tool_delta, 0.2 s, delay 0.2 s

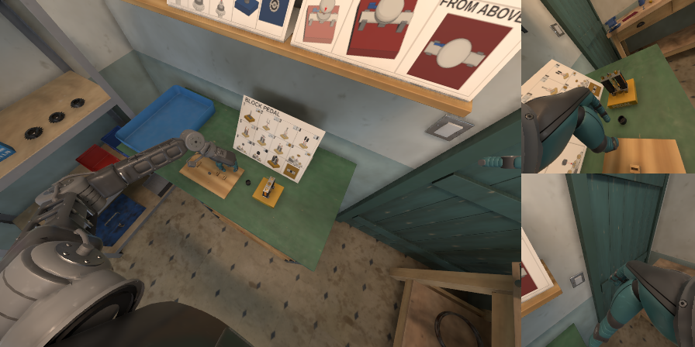R 415 234 133, 0 82 57, 100 0 -1, 96, tips 15 -12 123, 21 106 124, 4 106 125, -13 107 122. L -143 706 364, 1 100 -1, -100 1 4, 19, tips 15 -23 125, 15 -70 125, 6 -44 74, -10 -40 66. Base. Head 31 64. Camera 846, 0 90 44, 100 0 0

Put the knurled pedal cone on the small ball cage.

R500500500500500500500 L469601537500498451491t501493499i500507499m500500499r500500499 B500500500
